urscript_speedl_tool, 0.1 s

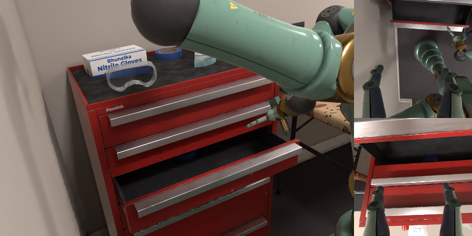R 218 413 778, -33 64 69, -90 0 -43, 83, tips 0 -50 97, 0 50 97. L 30 87 585, 0 100 0, 90 0 43, 83, tips 0 50 96, 0 -49 97. Camera 651, -4 44 90, 100 9 0

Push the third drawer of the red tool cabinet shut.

speedl(in_tool([0.209, 0.002, 0.049, 0.00, 0.00, 0.00]), a=5) # right
rq_move(0) # right
set_thumb([0.000, 0.000, 0.000]) # right
set_index([0.000, 0.000, 0.000]) # right
speedl(in_tool([0.000, 0.000, 0.000, 0.00, 0.00, 0.00]), a=5) # left
rq_move(0) # left
set_thumb([0.000, 0.000, 0.000]) # left
set_index([0.000, 0.000, 0.000]) # left
